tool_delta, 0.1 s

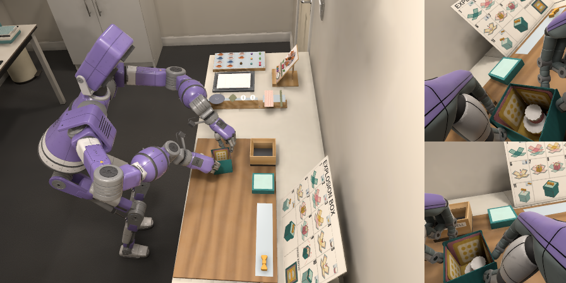R -109 1191 1056, 33 79 52, 85 0 -53, 10, tips 15 29 125, 15 65 126, 6 44 73, -10 40 65. L -52 1188 1132, 8 99 -7, -84 10 53, 10, tips 15 -30 124, 15 -66 126, 7 -43 73, -10 -40 65. Base. Camera 1269, -7 71 70, 100 10 0

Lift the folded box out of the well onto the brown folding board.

R498500500500498500499t501500500i500500500m500500500r500500499 L497500501499500500499t500499500i500501500m500500499r500500500
